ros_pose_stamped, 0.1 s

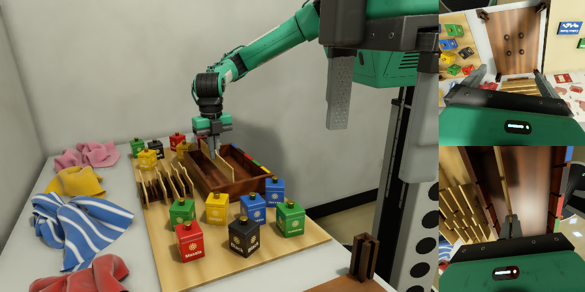R 502 -53 856, -1 3 -100, -96 -29 0, 3. L 385 528 1100, 0 0 -100, 0 100 0, 110. Base. Camera 527 753 1187, -5 -93 -35, -100 7 -6
right_pose: {position: {x: 0.5022, y: -0.0529, z: 0.8556}, orientation: {x: -0.804, y: 0.595, z: 0.011, w: 0.008}}
right_gripper: {position: 0.0033}
left_pose: {position: {x: 0.3846, y: 0.5277, z: 1.1000}, orientation: {x: -0.001, y: -1.000, z: 0.001, w: 0.001}}
left_gripper: {position: 0.1100}
base: {forward: 0.0000, left: 0.0000, turn_left: 0.000}

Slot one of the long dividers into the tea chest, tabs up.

right_pose: {position: {x: 0.5022, y: -0.0526, z: 0.8518}, orientation: {x: -0.803, y: 0.595, z: 0.011, w: 0.009}}
right_gripper: {position: 0.0003}
left_pose: {position: {x: 0.3845, y: 0.5279, z: 1.0999}, orientation: {x: -0.001, y: -1.000, z: 0.000, w: 0.000}}
base: {forward: -0.0001, left: 0.0003, turn_left: 0.000}
